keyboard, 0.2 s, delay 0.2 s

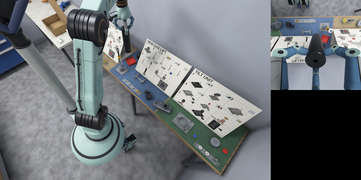R -84 495 711, 0 100 -1, -22 1 98, 41, tips 0 -29 133, 25 14 132, -25 14 132. Base. Camera 936, -4 87 49, 100 4 0

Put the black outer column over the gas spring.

> a19 r6 w20 x15
